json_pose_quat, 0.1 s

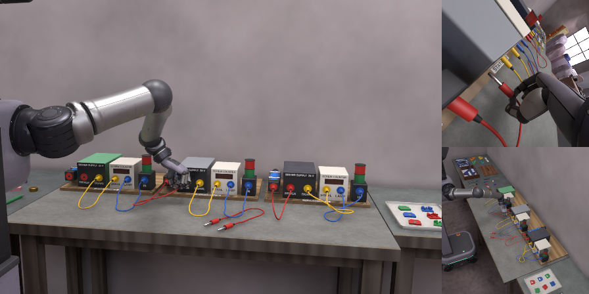R 519 -344 42, 1 0 -100, -7 -100 0, 0, tips 15 31 90, 16 43 91, 6 37 53, -9 36 47. Base. Camera -897 -689 469, 97 14 -19, 15 -99 1
{"arm": {"position": [0.519, -0.344, 0.042], "rotation": [0.001, 0.999, -0.033, 0.007], "gripper": 0.000, "thumb": [0.015, 0.031, 0.090], "index": [0.016, 0.043, 0.091], "middle": [0.006, 0.037, 0.053], "ring": [-0.009, 0.036, 0.047]}, "base": [0.000, 0.000, 0.000]}

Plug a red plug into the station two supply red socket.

{"arm": {"position": [0.528, -0.344, 0.042], "rotation": [0.001, 0.999, -0.034, 0.006], "thumb": [0.016, 0.042, 0.084], "index": [0.019, 0.033, 0.084]}}
